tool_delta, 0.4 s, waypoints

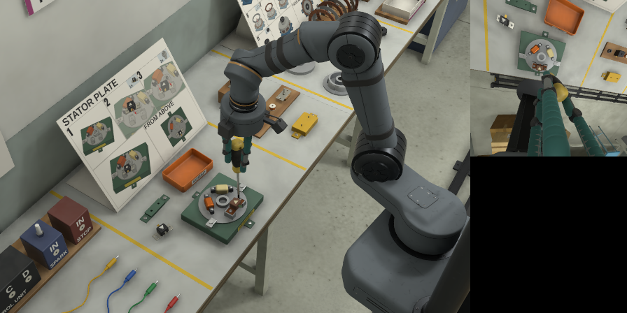R 16 1061 972, -4 100 7, -39 -8 92, 37. Base. Camera 1274, 0 73 68, 100 -1 0

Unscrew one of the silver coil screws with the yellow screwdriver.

R498503500500492602484 B500500500
